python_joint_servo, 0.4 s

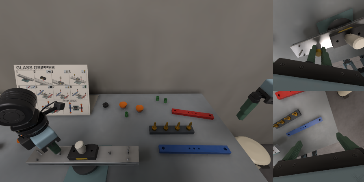R joints 145 74 -102 116 -75 102 -126, 402 -384 263, 0 1 -100, -21 -98 -1, 110. L joints 122 68 -100 130 91 -86 28, 379 291 131, 0 0 -100, -55 -83 1, 17. Torso joints 430. Base. Camera 187 0 533, 79 0 -61, 0 -100 0
right.servo_j([2.525, 1.300, -1.778, 2.023, -1.303, 1.775, -2.191])
right.gripper.move(0.110)
left.servo_j([2.128, 1.181, -1.745, 2.269, 1.586, -1.500, 0.495])
left.gripper.move(0.017)
torso.move(0.430)
base.move(0.000, 0.000, 0.000)

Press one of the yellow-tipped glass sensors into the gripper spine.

right.servo_j([2.524, 1.298, -1.779, 2.022, -1.303, 1.775, -2.191])
left.servo_j([2.107, 1.173, -1.756, 2.264, 1.558, -1.489, 0.500])
left.gripper.move(0.000)
